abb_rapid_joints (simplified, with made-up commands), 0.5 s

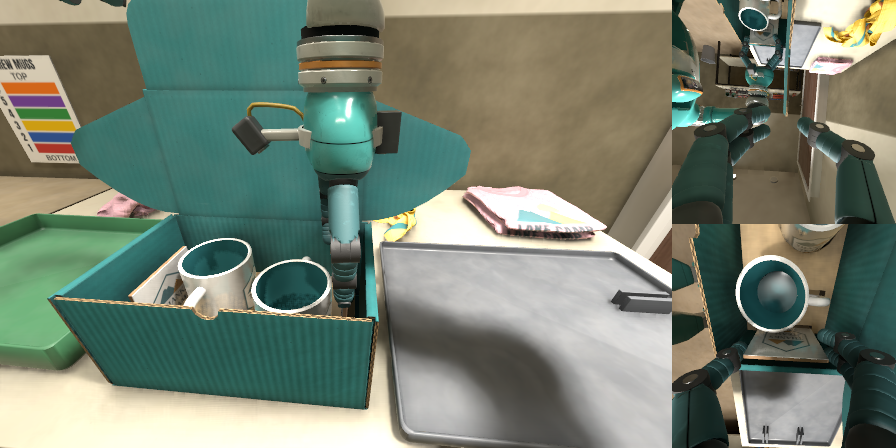R joints 92 29 -77 95 86 -86 77, 410 25 129, 0 -1 -100, 99 13 0, 81, tips 0 -49 146, 12 45 147, -12 53 146. L joints 72 82 -55 76 -21 82 10, 492 273 362, 0 -92 -39, 100 1 -3, 29, tips 0 24 145, 12 -23 146, -12 -23 146. Torso joints 478. Base. Head 6 29. Camera 199 9 279, 87 9 -48, 10 -100 0
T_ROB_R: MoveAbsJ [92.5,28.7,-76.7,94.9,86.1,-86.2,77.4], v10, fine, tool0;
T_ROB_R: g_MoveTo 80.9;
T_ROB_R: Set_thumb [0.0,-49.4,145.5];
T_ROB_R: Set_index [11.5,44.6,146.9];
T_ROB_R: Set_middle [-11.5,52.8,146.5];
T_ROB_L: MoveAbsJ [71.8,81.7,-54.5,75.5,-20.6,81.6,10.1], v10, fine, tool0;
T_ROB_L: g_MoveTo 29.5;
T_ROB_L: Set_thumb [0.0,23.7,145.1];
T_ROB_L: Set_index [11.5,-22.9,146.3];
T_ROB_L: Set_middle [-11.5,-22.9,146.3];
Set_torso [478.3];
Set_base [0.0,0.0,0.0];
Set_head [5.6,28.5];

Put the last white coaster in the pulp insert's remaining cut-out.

T_ROB_R: MoveAbsJ [92.1,28.3,-77.1,94.6,85.6,-85.9,77.4], v20, fine, tool0;
T_ROB_R: g_MoveTo 66.0;
T_ROB_R: Set_thumb [0.0,-44.8,145.5];
T_ROB_R: Set_index [11.5,45.2,146.9];
T_ROB_R: Set_middle [-11.5,46.0,147.3];
T_ROB_L: MoveAbsJ [71.0,80.4,-54.8,82.0,-22.1,74.1,11.9], v100, fine, tool0;
T_ROB_L: g_MoveTo 29.8;
T_ROB_L: Set_thumb [0.0,24.0,145.2];
T_ROB_L: Set_index [11.5,-23.0,146.1];
T_ROB_L: Set_middle [-11.5,-23.0,146.1];
Set_base [0.0,0.1,0.0];
